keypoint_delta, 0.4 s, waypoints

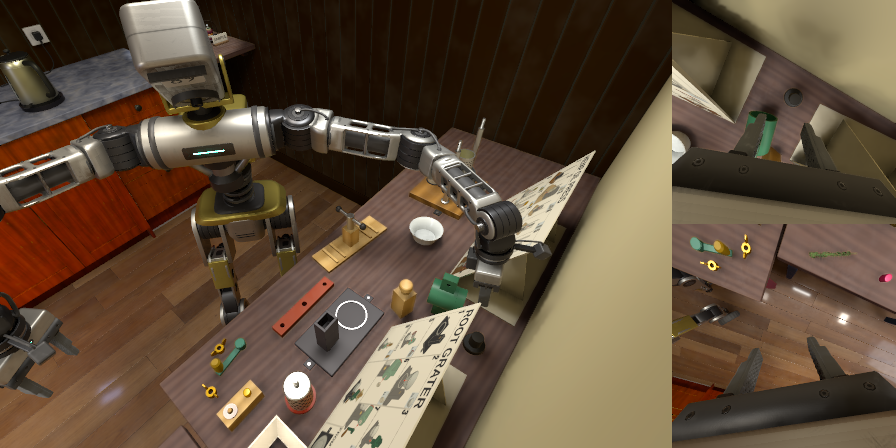R -520 600 234, 0 100 0, -10 0 -99, 63. L 307 653 416, 14 99 -7, -43 -1 -90, 49. Base. Camera 846, -3 72 70, 100 4 0

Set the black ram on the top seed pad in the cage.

R500500500 L511579475489498496516497479
